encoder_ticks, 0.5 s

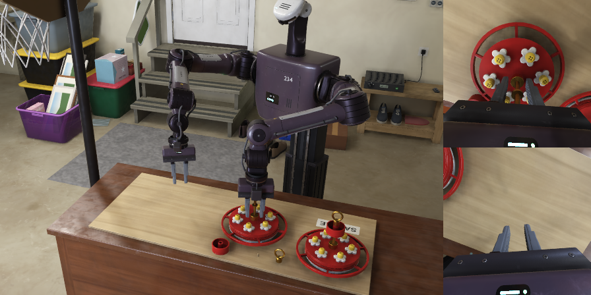R joints 102 24 -106 78 -69 12 96, 594 -83 105, 13 16 -98, 77 -64 0, 28. L joints 106 35 -116 88 -74 13 3, 537 204 74, 0 0 -100, -67 75 0, 34. Torso joints 828. Base. Camera 1530 945 954, -66 -59 -46, -67 74 1
3207,2319,841,2935,1264,2182,3142,28,3254,2451,727,3049,1210,2200,2085,34,828,0,0,2048

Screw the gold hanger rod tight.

3207,2319,841,2935,1264,2182,3142,28,3264,2449,713,3052,1220,2208,2806,34,829,0,0,2048
